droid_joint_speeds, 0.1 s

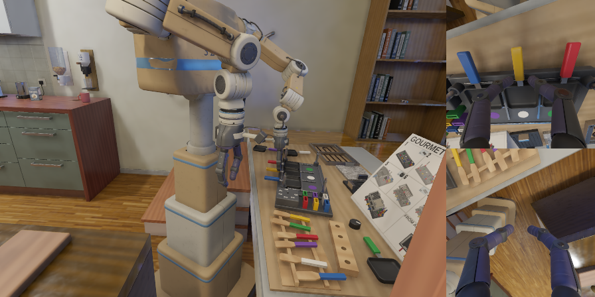R joints 87 44 -110 112 -70 -10 -117, 330 -295 228, 0 0 -100, 7 -100 0, 23, tips 0 -20 146, 0 20 146. L joints 57 24 -106 91 -58 -35 79, 295 192 70, 8 1 -100, -29 96 -1, 25, tips 0 21 146, 0 -21 147. Torso joints 750. Base. Camera 611 -760 515, -51 78 -35, 83 55 3

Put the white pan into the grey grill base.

[0.00, 0.00, 0.00, 0.00, 0.00, 0.00, 0.00, 0.82, 0.000, 0.000, 0.000, 0.000, 0.000, 0.000, 0.28, 0.23, 0.01, 0.44, -0.17, 0.21, -0.44, 0.78, 0.000, 0.019, 0.000, 0.000, -0.021, 0.001, 0.000, 0.000, 0.000, 0.00]
